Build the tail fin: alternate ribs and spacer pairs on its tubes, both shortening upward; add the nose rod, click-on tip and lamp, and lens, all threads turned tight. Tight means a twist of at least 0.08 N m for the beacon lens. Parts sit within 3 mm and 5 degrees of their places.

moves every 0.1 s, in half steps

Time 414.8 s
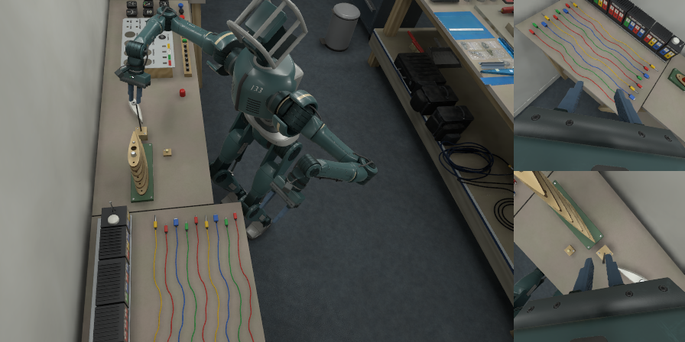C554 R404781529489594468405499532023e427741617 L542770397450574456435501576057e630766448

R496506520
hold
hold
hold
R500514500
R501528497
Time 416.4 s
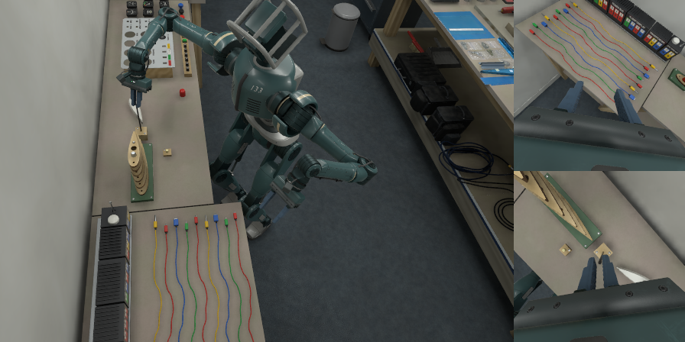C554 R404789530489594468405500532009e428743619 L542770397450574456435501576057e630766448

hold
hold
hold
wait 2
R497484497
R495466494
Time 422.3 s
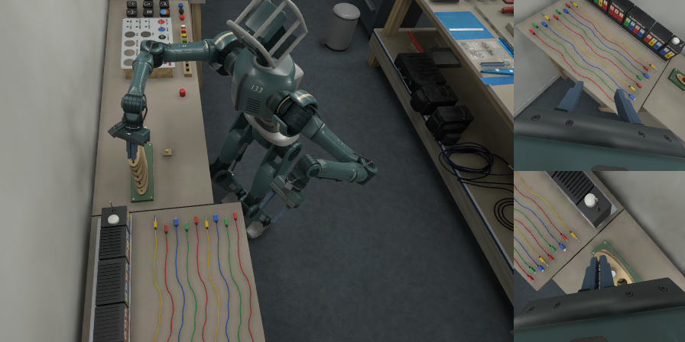C554 R417777451489594468405499532005e425731543 L542770397450574456435501576057e630766448

R500542500
R500524500
R500510500
hold
hold
hold
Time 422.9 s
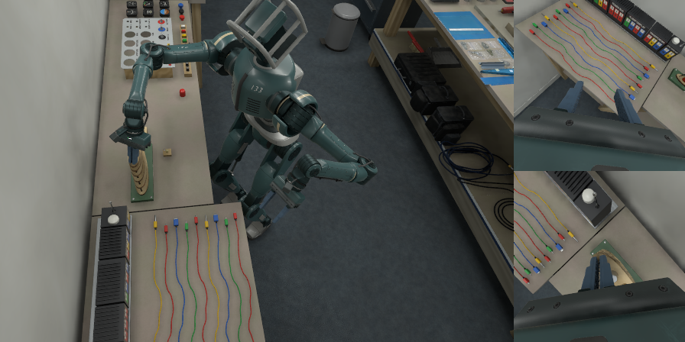C554 R417782451489594468405500533005e425734543 L542770397450574456435501576057e630766448

R500500500500500500518
hold
hold
hold
hold
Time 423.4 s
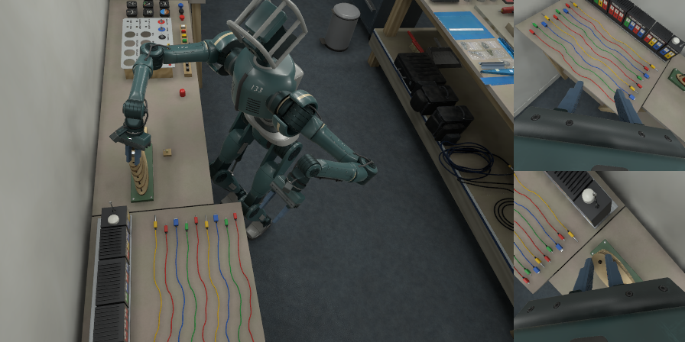C554 R417782451489594468405500533023e425734543 L542770397450574456435501576057e630766448

hold
R501488506500500500534
R500466515500504500500
R496462535502512499500
R487478559503526497500
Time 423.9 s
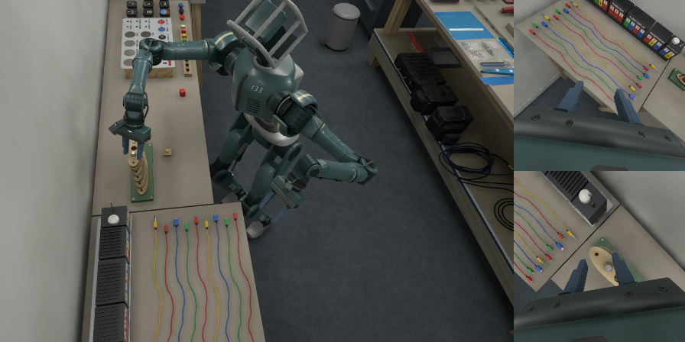C554 R417776456487594470408500538050e424731546 L542770397450574456435501576057e630766448

R478496573505534496500e482482558
R475500581505538496500
R477502581505538496500
R477502581504538494500
R477502581504536494500
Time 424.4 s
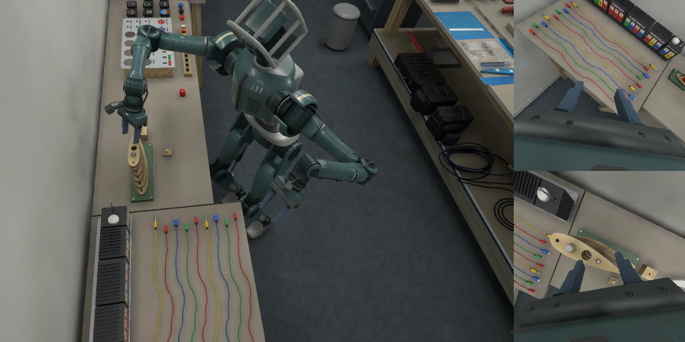C554 R411776478482596478426502567057e419728562 L542770397450574456435501576057e630766448

R479502580505536496500
R479502580505538496500
R478502578505536496500
R477502581505536496500
R479502580506538495500
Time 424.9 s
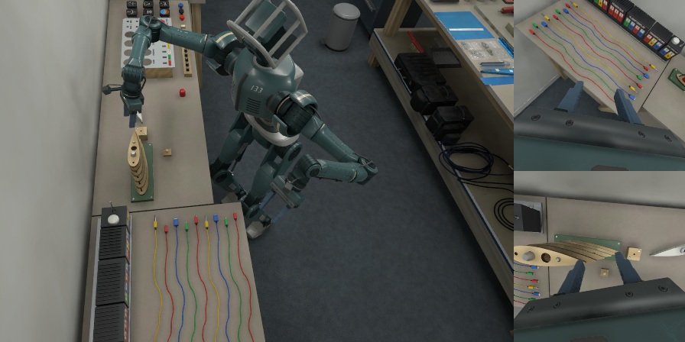C554 R405777499480597488453501588057e418729578 L542770397450574456435501576057e630766448

R479504580505538496500
R480510577504536494500
R481518574504536494500e506506552
R481526570502538495500
R482534567502538495500
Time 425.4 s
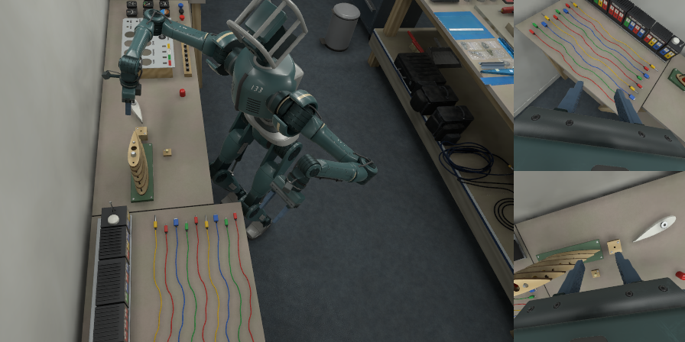C554 R400781519482598497486501599057e419731593 L542770397450574456435501576057e630766448

R483544565502536495500
R485550564502536495500
R485550564499538494500
R484550562499538494500
R484550562500536496500
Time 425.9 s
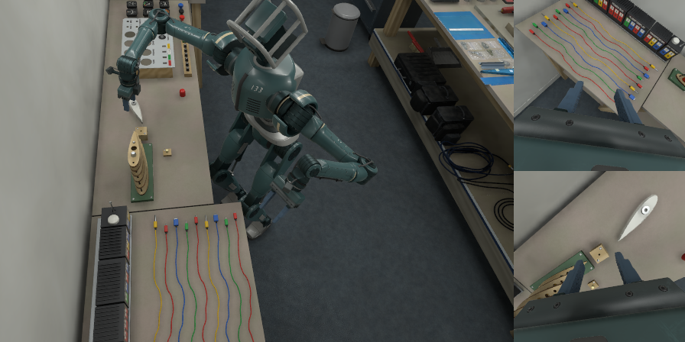C554 R396794536488599502521500598057e421737605 L542770397450574456435501576057e630766448

R486552561500536496500
R486552561498536495500
R485552559498536495500
R485550559498538495500
R485550559498538496500
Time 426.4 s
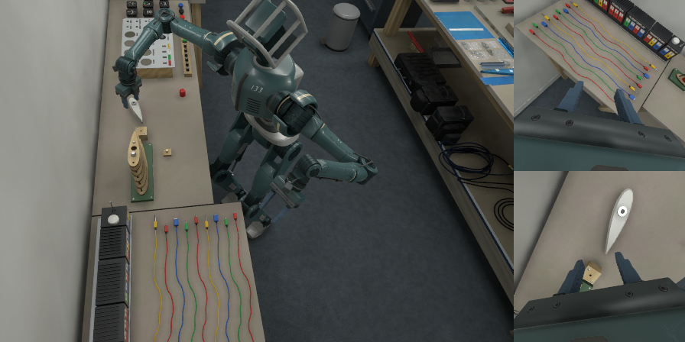C554 R392808552494600504553500585057e426743616 L542770397450574456435501576057e630766448

R485550559497536497500
R483552560497536497500
R483552560496538495500
R485552559496538495500
R487550559496536495500
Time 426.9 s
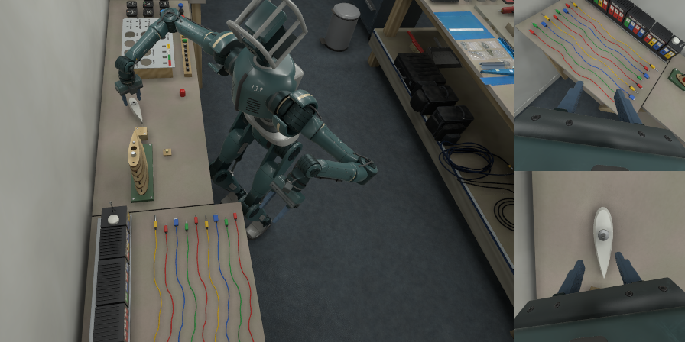C554 R388822568499600502578500562057e431746624 L542770397450574456435501576057e630766448

R486544552497532497500
R489532538497524499500
R493520523499514498500
R498508510
R501502502
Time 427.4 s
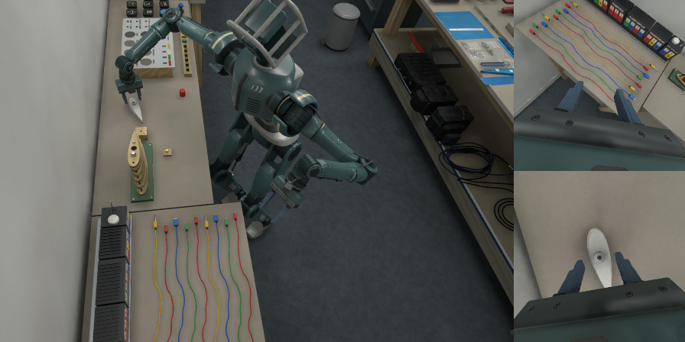C554 R386828575501600500587499549057e433748626 L542770397450574456435501576057e630766448

hold
hold
hold
R500518500
R500536500
R500540500
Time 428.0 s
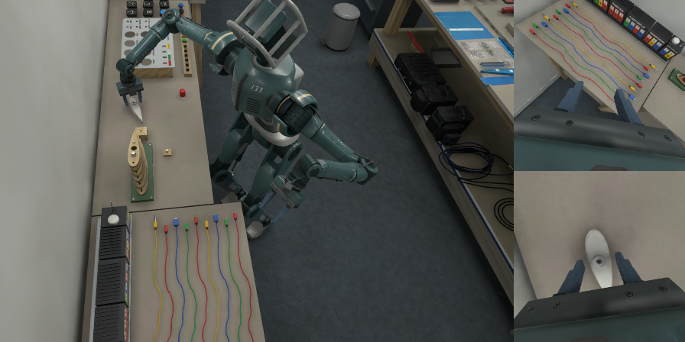C554 R386833575501600500587499549057e432748625 L542770397450574456435501576057e630766448

R500532500
R500524500
R500518500
R500510500
hold
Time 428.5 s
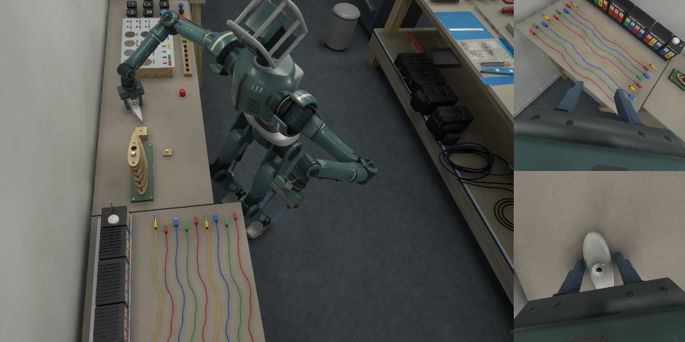C554 R386838575500600500587499549057e431749624 L542770397450574456435501576057e630766448

hold
R500500500500502500471
hold
R500502500500500500500
hold
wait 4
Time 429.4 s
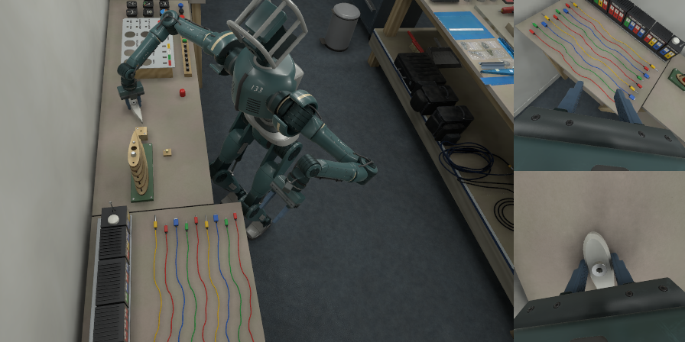C554 R386838575500600500587500549042e431749624 L542770397450574456435501576057e630766448

R502478495500498500500
R504456489500492500500
R506448473500480500500e498486501
R510454458500470500500
R513458446500464500500
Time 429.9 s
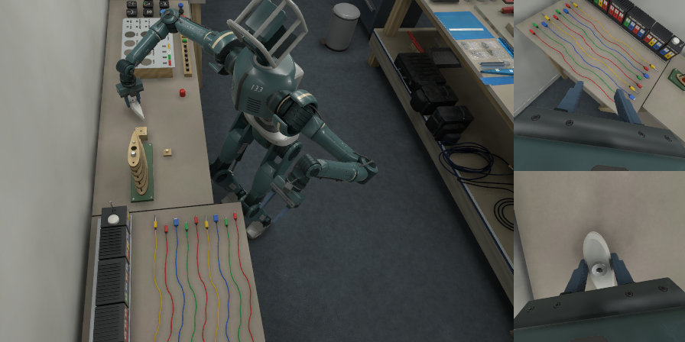C554 R387829570500600500580500560042e431747624 L542770397450574456435501576057e630765449

R515458445500462500500
R515456445500460500500
R515456445500460500500
R515456445500462500500
R515458445499462498500e482484471 Le502500499
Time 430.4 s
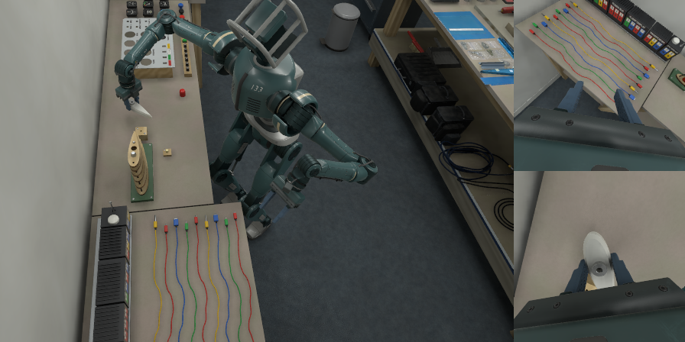C554 R391817556500600501554500584042e427745618 L542770397450574456435501576057e630766449

R515458445499460498500
R513456446500462500500
R515456445500462500500
R514458448500462500500
R515458445500460500500
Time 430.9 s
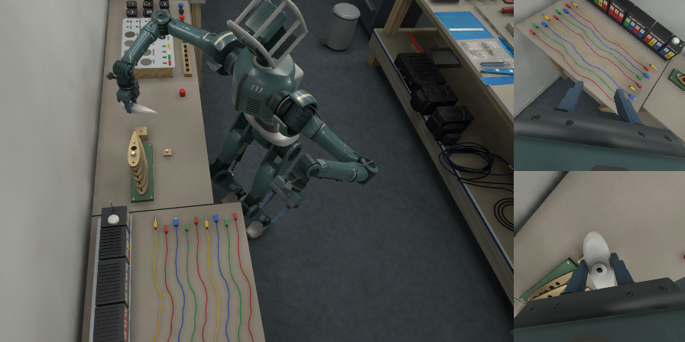C554 R395806541500600500520500598042e423741609 L542770397450574456435501576057e630765448

R513458446500462500500
R513456446500462500500
R515456445499462498500
R515458445499462498500
R515456445500462500500e490476454
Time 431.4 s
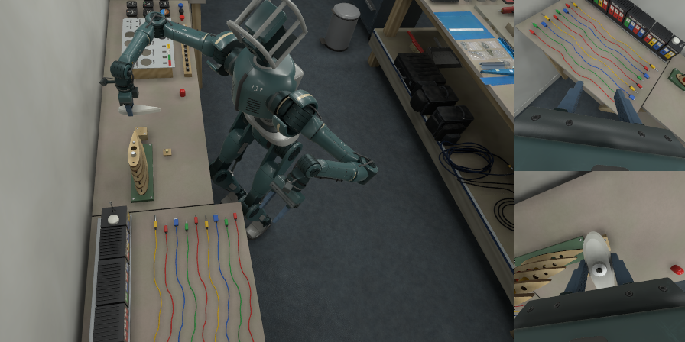C554 R399794527501600500484500599042e419737598 L542770397450574456435501576057e630765448

R516456447500462500500e492474453
R515456445500462500500
R513458446500462500500
R513458446498462501500
R514458448498462501500
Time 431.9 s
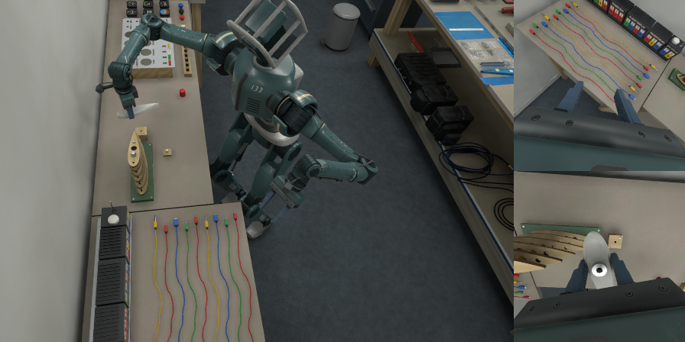C554 R403783512500600501451500587042e417731585 L542770397450574456435501576057e630765448

R516456447500460500500
R515458445500462500500
R515458445500462500500
R515458445500462500500
R515462445500462500500
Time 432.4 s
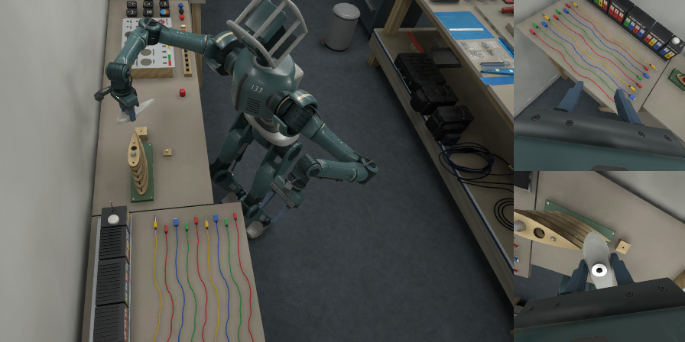C554 R406771498500600501423500564042e418727570 L542770397450574456435501576057e630765448

R513472446500462500500
R515482445500460500500
R515494445500462500500
R514504443500462500500
R514514443500462500500
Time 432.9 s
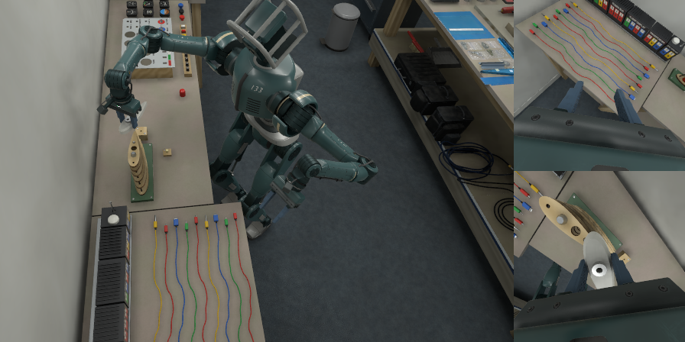C554 R410767483500600501406500533042e422725555 L542770397450574456435501576057e630765448

R516520442498460501500
R517524444498462501500
R514524443500462500500
R514524443500462500500
R515522445498464501500
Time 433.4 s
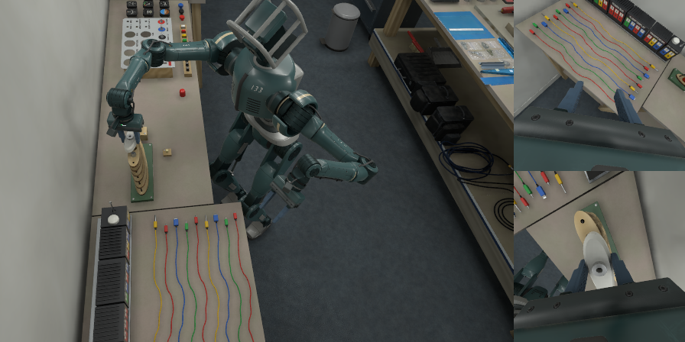C554 R414774467500600501400500497042e428729539 L542770397450574456435501576057e630765448

R513518457498470501500
R508512470500480500500
R503506483500490500500
R500502496501496502500
hold
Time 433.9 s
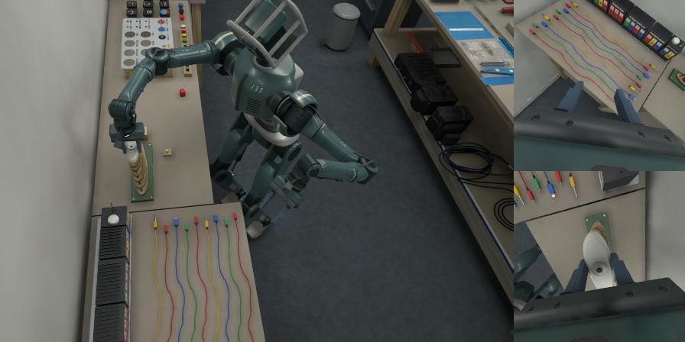C554 R416777460500600501402500480042e432731532 L542770397450574456435501576057e630765448

hold
hold
hold
R500508500499500498500
R500516500
R500520500
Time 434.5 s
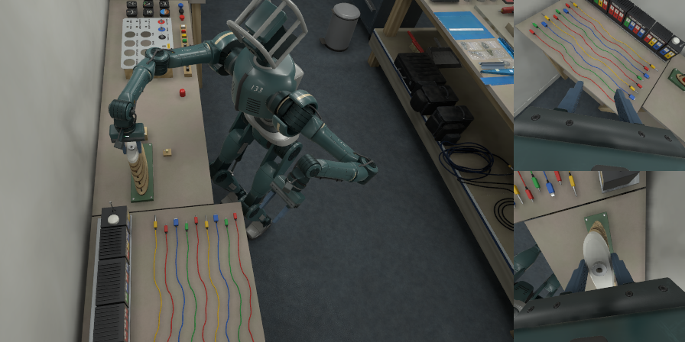C554 R416778460500600501402500480042e431731533 L542770397450574456435501576057e630765448

R500520500
R502520499
R500524500
R500530500
R500534500
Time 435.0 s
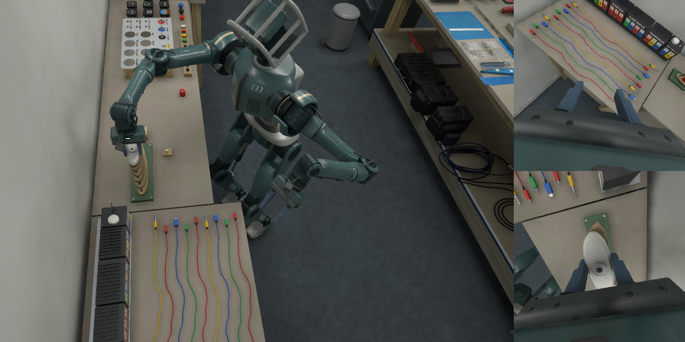C554 R416781460500600500402500480042e431733533 L542770398449574456435501576057e630765449

R500534500
R500534500503500497500
hold
hold
R500538500
R500542500
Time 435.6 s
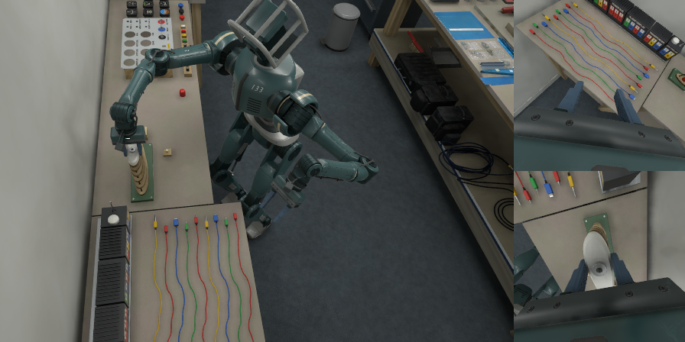C554 R416781460500600499402500481042e431733533 L542770398449574456435501576057e630765449

R500546500
R500550500
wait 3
R500530500
R500518500
R500508500
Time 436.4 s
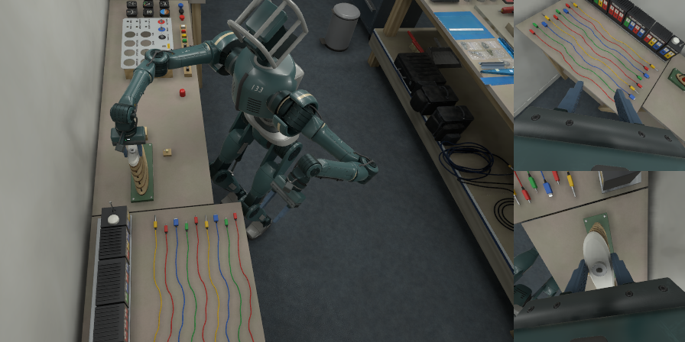C554 R416782460500600500402500481042e430734533 L542770398449574456435501576057e630766448

R500498500
R500496500
hold
hold
R500500500500500500500
hold
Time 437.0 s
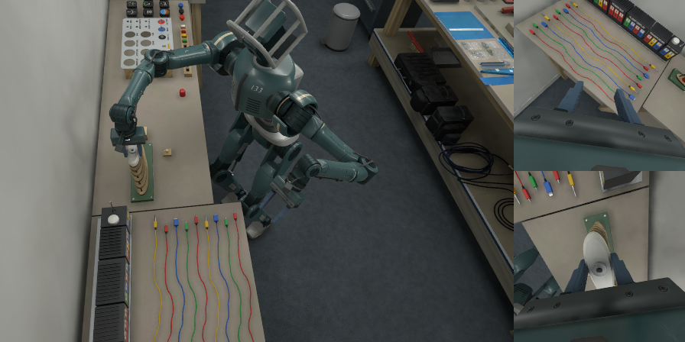C554 R416782460501600500402501481042e431733533 L542770397450574456435501576057e630765448

hold
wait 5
R500500500500500500515
hold
hold
hold
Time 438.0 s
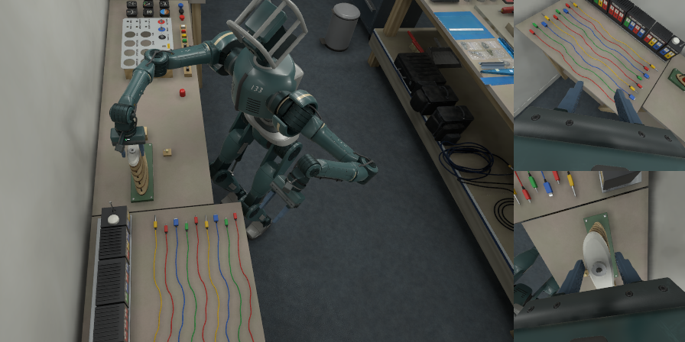C554 R416782460500600500402500481057e430733533 L542770397450574456435501576057e630765448

R500494500
R500472500
R503444501500498500470
R507422510500492500500
R511420526501486502500
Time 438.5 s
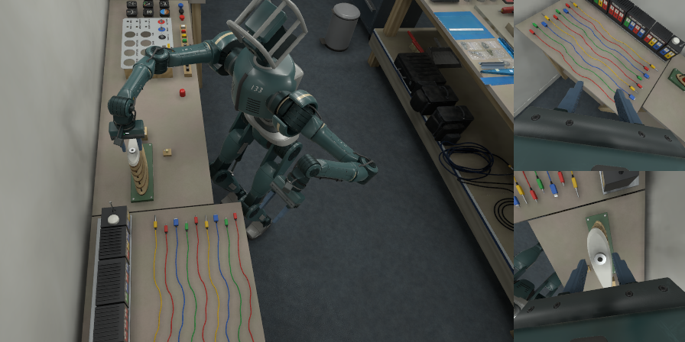C554 R417772461501600500402501478042e432728533 L542770397450574456435501576057e630765448

R521448556501484502500
R531482585500484500500
R537500602499484498500
R541508606500484500500
R543528601502482499500
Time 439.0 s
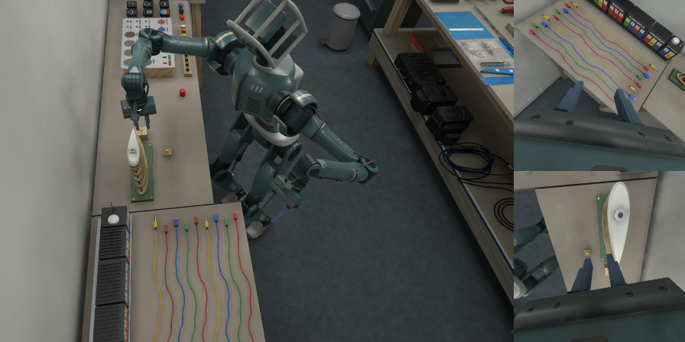C554 R425765483499600500407499464027e422725555 L542770397450574456435501576057e630765448

R539550592502482499500
R530578572501482497500
R521598552501482497500
R514610535502484499500e490546535
R510612526502484499500e493546523
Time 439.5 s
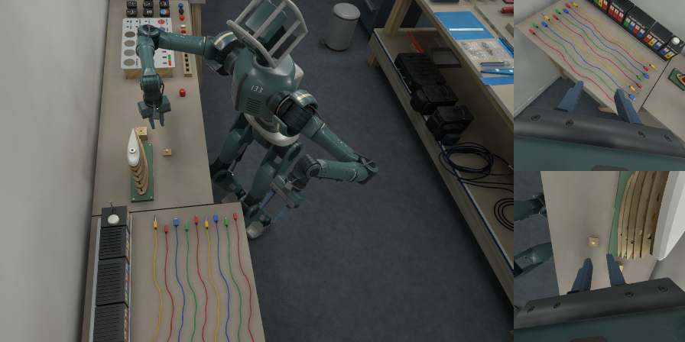C554 R432786500499600500414499449027e416735572 L542770397450574456435501576057e630765448

R511614524502484499500e495544518
R510614522500486500500
R510610522500486500500
R510608522499484498500
R507590516499488498500
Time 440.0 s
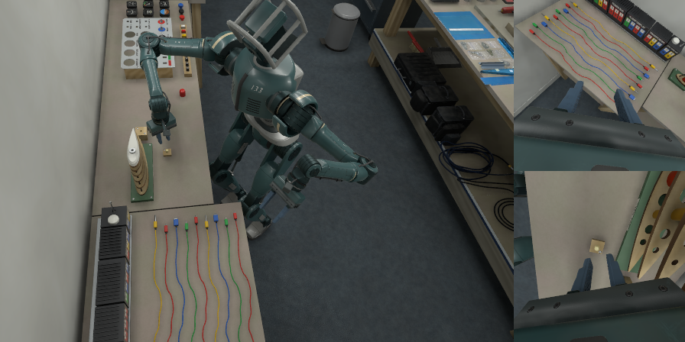C554 R435816506500600501422500437027e416748576 L542770397450574456435501576057e630766448

R504564514498492501500
R501536508
R501510502500498500500
hold
hold
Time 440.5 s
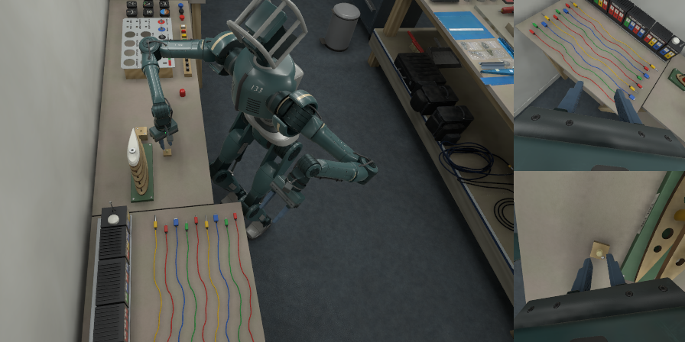C554 R435825508500600500425500434027e416752577 L542770397450574456435501576057e630765448

R500518500
R500538500
R499542498
R500532500
R500524500
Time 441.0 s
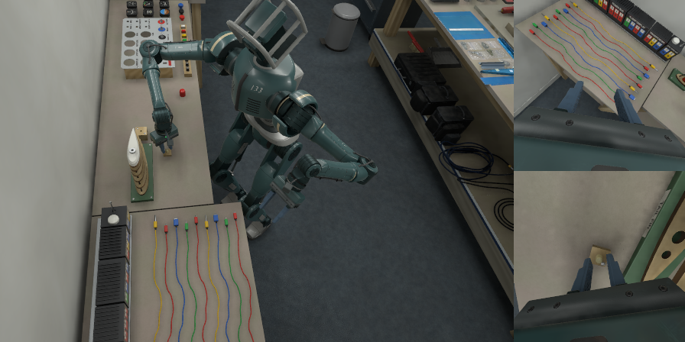C554 R435832507500600500425500434027e416756576 L542770397450574456435501576057e630765448

R500518500
R500510500
hold
R500500500
R500500500500500500473
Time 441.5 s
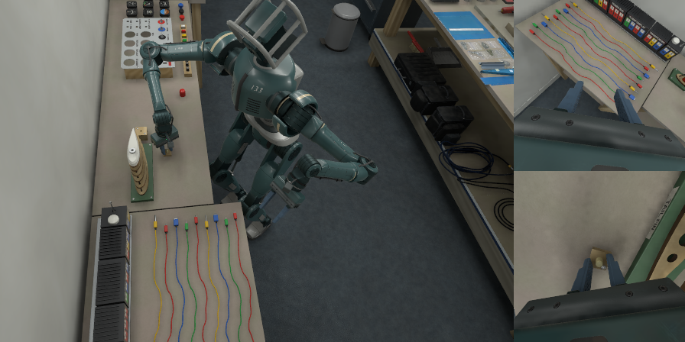C554 R435835507500600500425500434027e417757576 L542770397450574456435501576057e630765448

hold
hold
hold
hold
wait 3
R499480498
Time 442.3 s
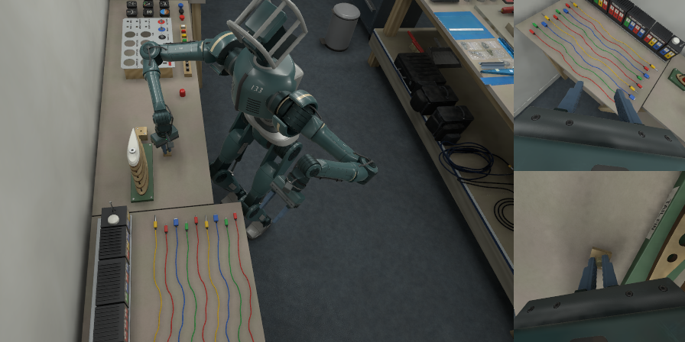C554 R435835507500600500425500434012e417757575 L542770397450574456435501576057e630765448

R498456496
R493430485500498500500
R491416475500494500500e497456484
R488406468500492500500
R485404467500492500500
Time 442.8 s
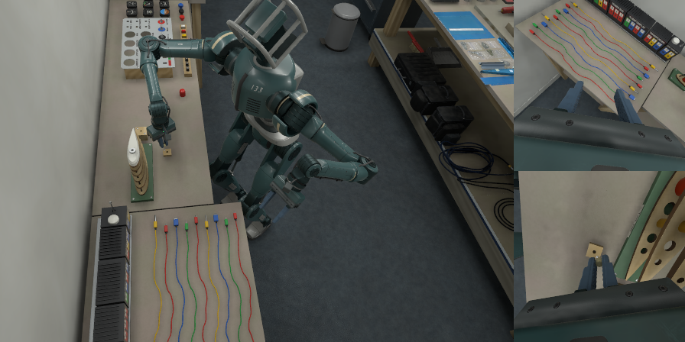C554 R433816503500600500427500431012e416748574 L542770397450574456435501576057e630765449

R485404467500492500500
R487404466500492500500
R487400466500494500500
R487402466500494500500
R485402467500492500500
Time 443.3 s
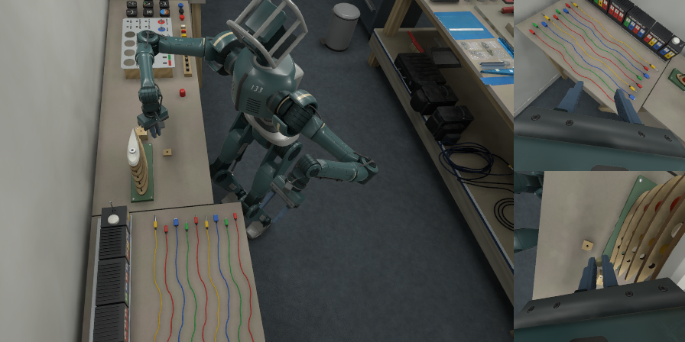C554 R430790494500600500432500427012e417738567 L542770397450574456435501576057e630765449

R486404465500492500500
R484410459501492502500
R479416448501490502500e522454446
R473440431500490500500
R468466418500490500500
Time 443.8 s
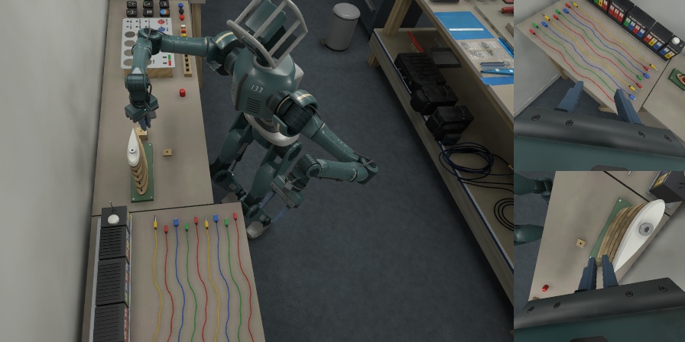C554 R425768481500600500438500421012e422727554 L542770397450574456435501576057e630765448

R464496409500490500500
R463518413499492503500
R469526431499494503500
R478522451499496503500
R487514475
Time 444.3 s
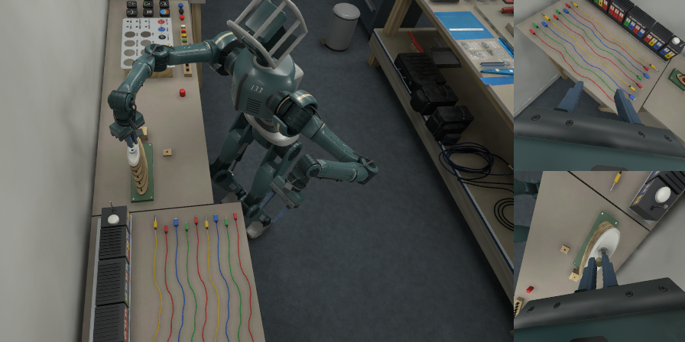C554 R417770461500600501444501417012e432728533 L542770397450574456435501576057e630765448

R496506491498498501500
hold
R501502502500500500500
hold
hold
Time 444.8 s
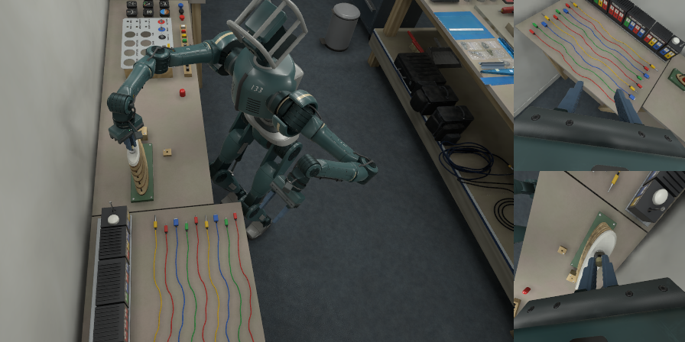C554 R416771460500600500444500417012e432729532 L542770397450574456435501576057e630765448

R498508501
R497514499
R499518498
R500518500
R500518500
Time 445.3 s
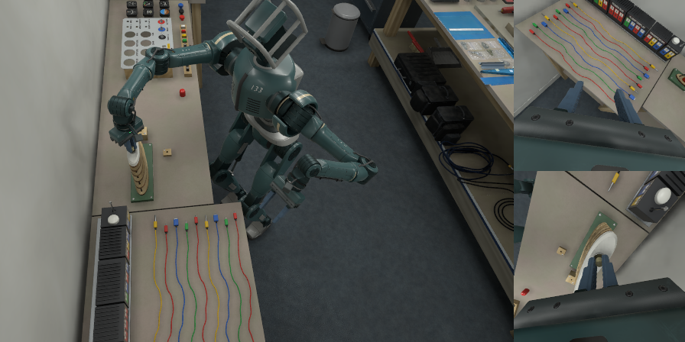C554 R416774460500600500444500417012e432730532 L542770397450574456435501576057e630765448

R500518500
R500524500
R500532500
hold
hold
R498522501
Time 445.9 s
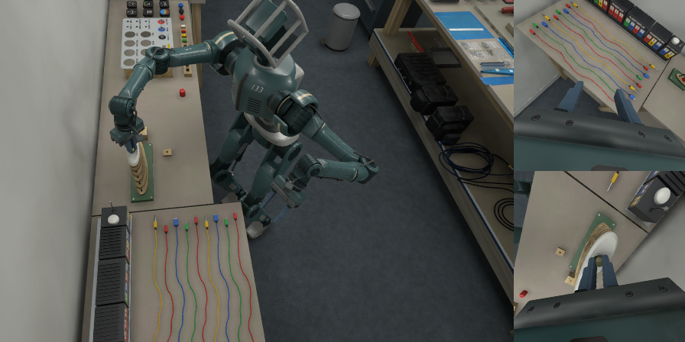C554 R416774460499600499444499417012e431731533 L542770398449574456435501576057e630765449

R500512500
R500504500
R500498500
R500496500
hold
hold
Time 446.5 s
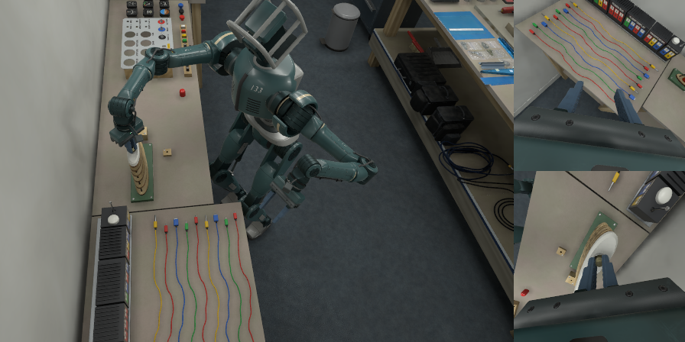C554 R416774460500600500444500417012e432731532 L542770397450574456435501576057e630765448

R500496500500500500516
hold
hold
R500500500
hold
hold
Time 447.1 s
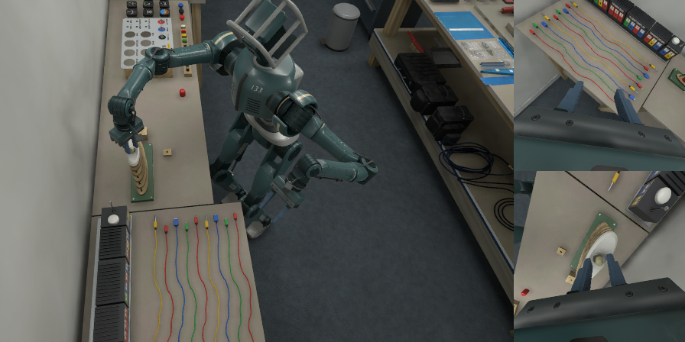C554 R416774460500600500444500417028e432730532 L542770397450574456435501576057e630765448

R500488500
R500466500
R482454513500502500518
R449460534500506500500
R426474555500510500500
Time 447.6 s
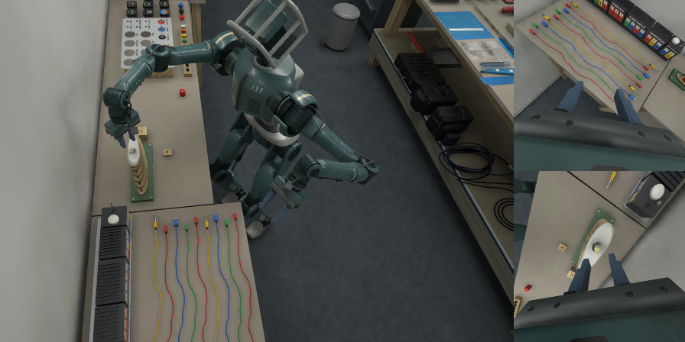C554 R412766463500600500443500418039e432727533 L542770397450574456435501576057e630765448

R420488571500512500500
R439506584500512500500
R470524595500512500500
R503538599500510500500
R523544599502510499500
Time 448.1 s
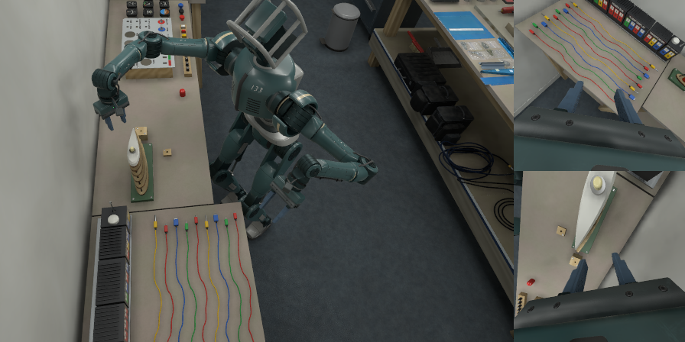C554 R400769486499600500434500425046e420729556 L542770397450574456435501576057e630765448

R533546597502510499500
R534548596501510497500e486520610
R534548596499510498500
R535546594500508500500
R536548596502508499500
